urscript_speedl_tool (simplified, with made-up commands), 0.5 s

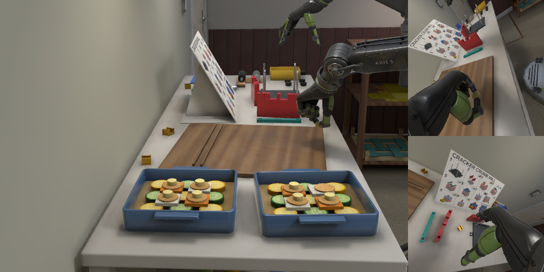R 302 250 1715, 0 100 0, -89 0 47, 96, tips 15 -12 123, 21 106 124, 4 106 125, -13 107 122, -28 104 102. L 291 419 1336, 0 100 1, 33 1 -95, 6, tips 18 -32 106, 18 -61 107, 7 -44 66, -10 -41 60, -22 -41 54. Base. Camera 1367, -1 31 95, 100 2 0

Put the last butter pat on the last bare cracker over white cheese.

right: speedl(in_tool([0.000, 0.000, 0.000, 0.00, 0.00, 0.00]), a=5)
right: rq_move(0)
right: set_thumb([0.000, 0.000, 0.000])
right: set_index([0.000, 0.000, 0.000])
right: set_middle([0.000, 0.000, 0.000])
right: set_ring([0.000, 0.000, 0.000])
right: set_little([0.000, 0.000, 0.000])
left: speedl(in_tool([-0.080, 0.142, 0.000, 0.00, 0.00, -0.74]), a=5)
left: rq_move(246)
left: set_thumb([0.000, 0.000, 0.000])
left: set_index([0.000, 0.000, 0.000])
left: set_middle([0.000, 0.000, 0.000])
left: set_ring([0.000, 0.000, 0.000])
left: set_little([0.000, 0.000, 0.000])
set_base([0.000, 0.000, 0.000])
